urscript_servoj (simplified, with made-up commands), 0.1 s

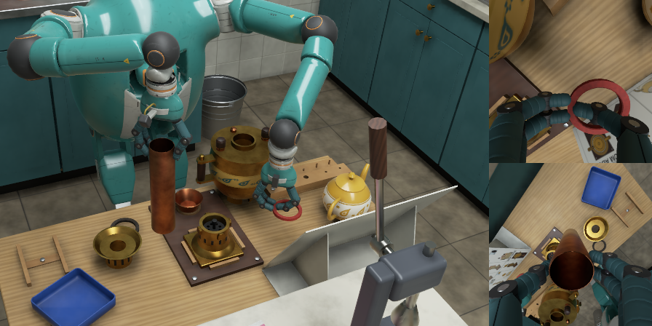R joints 118 54 -71 78 104 -103 -172, 548 -146 370, 0 1 -100, -71 -70 -1, 46, tips 0 -31 145, 12 32 147, -12 31 146. L joints 113 50 -111 86 -74 59 98, 543 162 96, 0 0 -100, 70 71 0, 2, tips 0 11 129, 12 -8 130, -12 -7 130. Torso joints 438. Base. Camera 1564 -532 1163, -69 40 -60, 45 89 7
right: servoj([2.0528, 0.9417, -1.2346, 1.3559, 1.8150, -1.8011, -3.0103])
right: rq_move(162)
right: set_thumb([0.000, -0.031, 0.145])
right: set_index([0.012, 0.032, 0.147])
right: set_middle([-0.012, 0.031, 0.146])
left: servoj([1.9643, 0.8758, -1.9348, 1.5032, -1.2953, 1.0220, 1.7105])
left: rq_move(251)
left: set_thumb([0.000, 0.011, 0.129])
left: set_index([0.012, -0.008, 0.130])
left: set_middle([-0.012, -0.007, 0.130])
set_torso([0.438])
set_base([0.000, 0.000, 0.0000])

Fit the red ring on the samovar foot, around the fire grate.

right: servoj([2.0561, 0.9428, -1.2332, 1.3562, 1.8161, -1.8038, -3.0094])
right: rq_move(192)
right: set_thumb([0.000, -0.004, 0.136])
right: set_index([0.012, 0.008, 0.140])
right: set_middle([-0.012, 0.008, 0.139])
left: servoj([2.0212, 0.7830, -1.9231, 1.5120, -1.2856, 1.0533, 1.8109])
left: rq_move(254)
left: set_thumb([0.000, 0.006, 0.126])
left: set_index([0.012, -0.004, 0.128])
left: set_middle([-0.012, -0.003, 0.128])
set_base([0.000, 0.000, 0.0002])
